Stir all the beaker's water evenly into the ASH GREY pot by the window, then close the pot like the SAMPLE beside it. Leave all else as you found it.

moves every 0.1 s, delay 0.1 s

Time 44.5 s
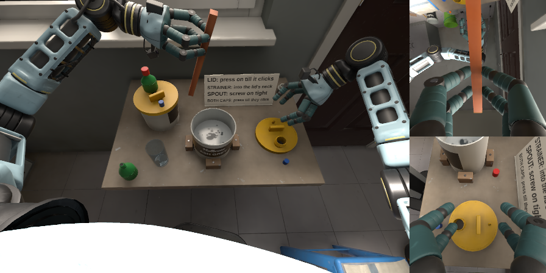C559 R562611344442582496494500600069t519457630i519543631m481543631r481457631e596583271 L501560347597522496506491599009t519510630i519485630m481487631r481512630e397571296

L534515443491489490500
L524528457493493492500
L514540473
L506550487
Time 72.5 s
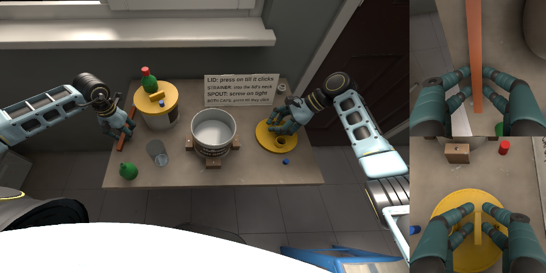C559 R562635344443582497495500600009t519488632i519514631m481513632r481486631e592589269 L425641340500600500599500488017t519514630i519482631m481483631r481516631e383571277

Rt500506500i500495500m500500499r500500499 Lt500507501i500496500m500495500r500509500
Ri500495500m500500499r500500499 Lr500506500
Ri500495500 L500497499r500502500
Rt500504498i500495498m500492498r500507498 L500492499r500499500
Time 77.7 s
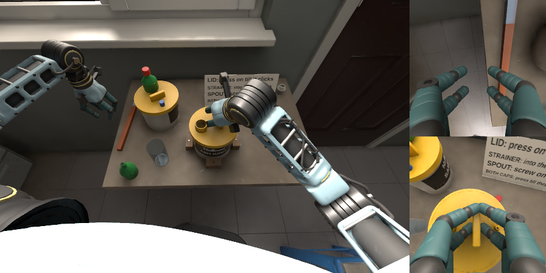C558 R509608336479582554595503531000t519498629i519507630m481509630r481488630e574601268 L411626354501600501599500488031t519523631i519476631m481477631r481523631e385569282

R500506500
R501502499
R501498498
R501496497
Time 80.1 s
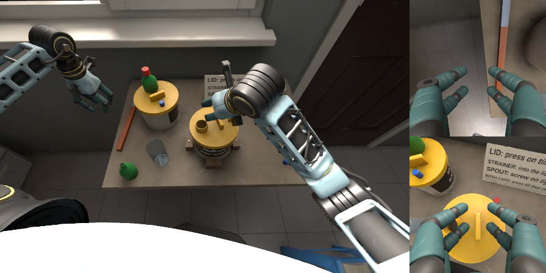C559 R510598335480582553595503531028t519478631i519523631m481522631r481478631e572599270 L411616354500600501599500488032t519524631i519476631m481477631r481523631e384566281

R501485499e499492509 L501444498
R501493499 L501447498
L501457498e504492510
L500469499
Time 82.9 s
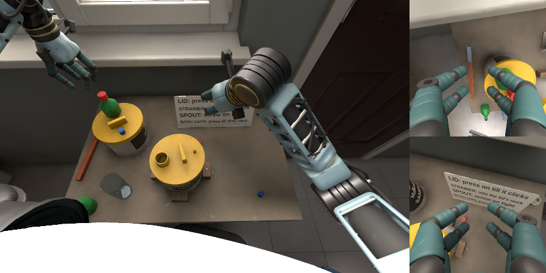C559 R509593334479582553595504531028t519478631i519523631m481522631r481478631e570595272 L410591353500600500599500488032t519524631i519476631m481477631r481523631e383560283

hold
hold
hold
hold
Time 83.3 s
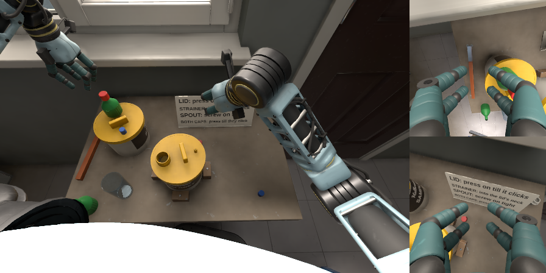C559 R510593335480582553595503531028t519478631i519523631m481522631r481478631e572596274 L411591354501600501599499488032t519524631i519476631m481477631r481523631e386561285

hold
hold
hold
hold
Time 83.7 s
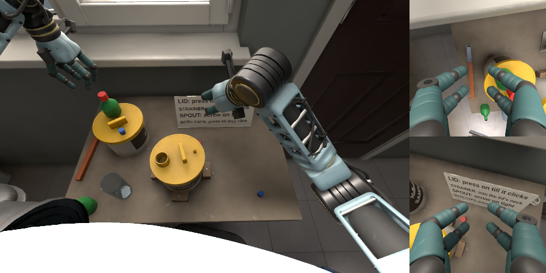C559 R510593335480582553595503531028t519478631i519523631m481522631r481478631e571596274 L411591354501600501599500488032t519524631i519476631m481477631r481523631e385561285

hold
R503500500500498500500t500495500i500504500m500505500r500495500
R505501502500496500500
R514505507500492500500m500504500r500496500
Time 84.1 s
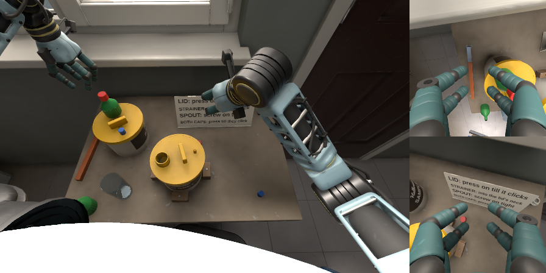C559 R510593335479582553594503533034t519475631i519525631m481525631r481475631e572596273 L411591354501600501599500488032t519524631i519476631m481477631r481523631e385561285

R524509512501489500500
R537514519501486500500
R546518523501485500500
R553522526501483500500
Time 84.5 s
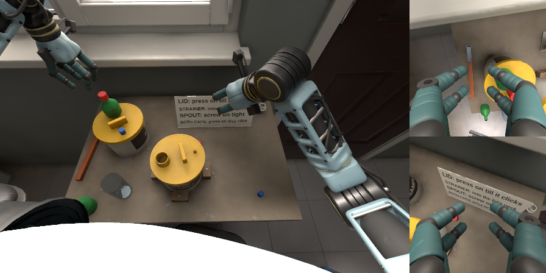C559 R520598341471582549588503547037t519473631i519526631m481527631r481473631e581596269 L411591354501600501599500488032t519524631i519476631m481477631r481523631e385561285

R555524526501482500500
R555524526501481499500
R555524526501481499500
R554525527501480499500
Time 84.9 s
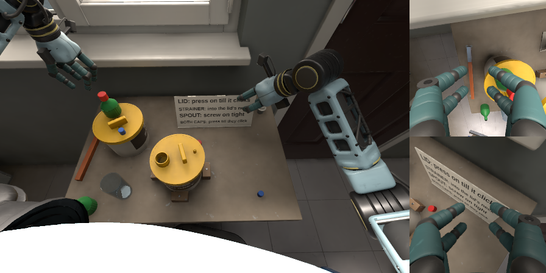C559 R538606350462582542576502565037t519473631i519526631m481527631r481473631e590594265 L411591354501600501599500488032t519524631i519476631m481477631r481523631e385561285

R551526529501480500500
R544525532502479500500
R533524534502479499500
R515523533502482499500
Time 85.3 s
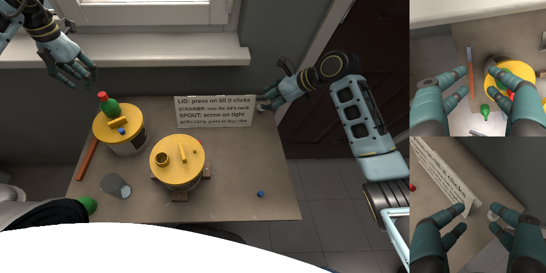C559 R553614360453582533560502580037t519473631i519526631m481527631r481473631e592591268 L410591354500600501599500488032t519524631i519476631m481477631r481523631e385561285

R499523529501486499500
R492521519501491499500
R492518509
R496511502
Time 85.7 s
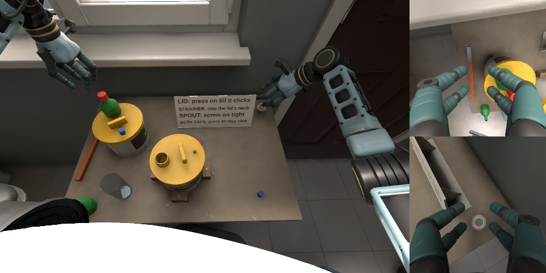C559 R554622369448581526546501589037t519473631i519526631m481527631r481473631e585583277 L410591353500600501599500488032t519524631i519476631m481477631r481523631e385561285

hold
hold
R499500499
hold
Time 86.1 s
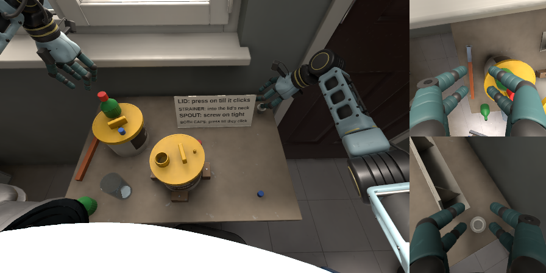C559 R553624370449582526546500589037t519473631i519526631m481527631r481473631e584584278 L410591353500600501599500488032t519524631i519476631m481477631r481523631e385561285

hold
R500505499
R499511499
R499515499500499499500
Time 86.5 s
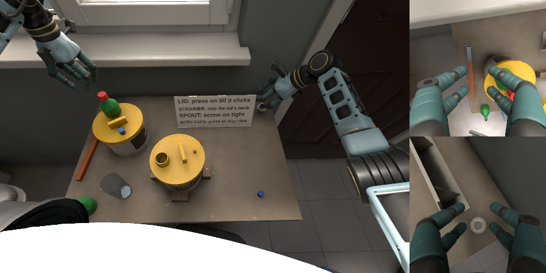C559 R553625370449582526546500589037t519473631i519526631m481527631r481473631e583584278 L410591353500600501599500488032t519524631i519476631m481477631r481523631e385561285

R499516499
R500514499
R501511498
R501506498
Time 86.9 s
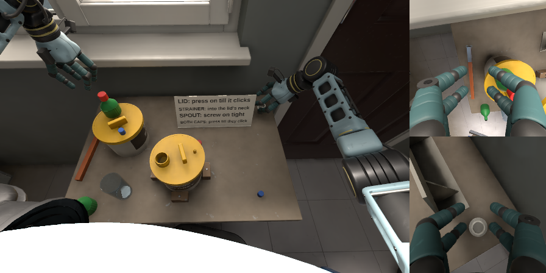C559 R552630370449582526545500589037t519473631i519526631m481527631r481473631e582584279 L410591353500600501599500488032t519524631i519476631m481477631r481523631e385561285

hold
hold
hold
Rt500510500i500495500m500495500r500505500
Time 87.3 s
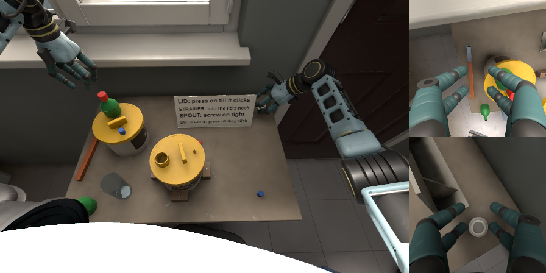C559 R552632370449582526545500589037t519473631i519526631m481527631r481473631e581585278 L410591353500600501599500488032t519524631i519476631m481477631r481523631e385561285

hold
Rt500504500m500495500r500505500
Rt500503500i500495500m500495500r500505500
Ri500496500m500495500r500505500
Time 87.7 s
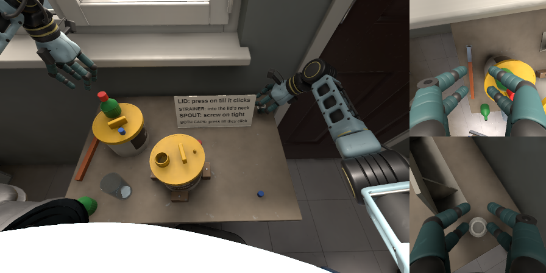C559 R552632370449582526545500589025t519481631i519522631m481522631r481478631e581585278 L410591353500600501599500488032t519524631i519476631m481477631r481523631e385561285

Rt500500501i500498500m500498500r500502500
Rt500503499i500495498m500494498r500506498
Rt500507497i500490496m500489496r500511496
Rt500508497i500489496m500488496r500512496
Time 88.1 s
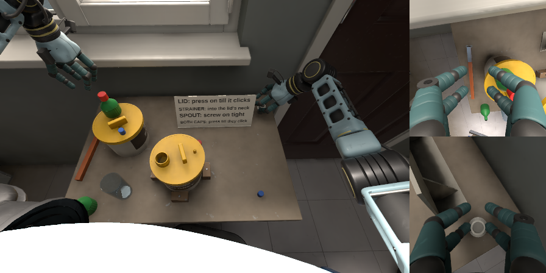C559 R552632370449582526545500589018t519483631i519517630m481518631r481482631e581585279 L410591353500600501599500488032t519524631i519476631m481477631r481523631e385561285

Rt500506498i500491497m500488496r500512496
R500496499t500504499i500494499m500487496r500513496
R500490499t500493503i500508504m500500501r500500501
R503479496
